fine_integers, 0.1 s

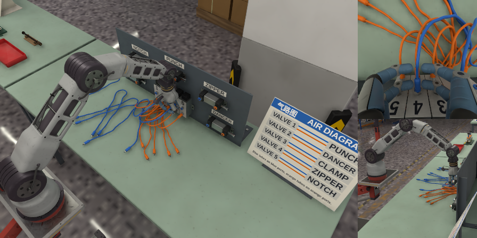R 965 -63 94, 6 0 -100, 1 100 0, 14, tips 19 -15 131, 18 15 131, -18 15 130, -18 -16 131. Base. Camera 278 -740 1089, 50 45 -74, 65 -76 -2
96542,-6343,9392,88,30772,40,1438,1870,-1536,13055,1842,1502,13082,-1842,1521,13035,-1843,-1582,13051,0,0,0

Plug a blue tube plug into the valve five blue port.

96042,-6378,10092,357,30770,31,1417,1872,-1528,13056,1842,1485,13088,-1842,1505,13040,-1842,-1569,13058,-4,-1,0
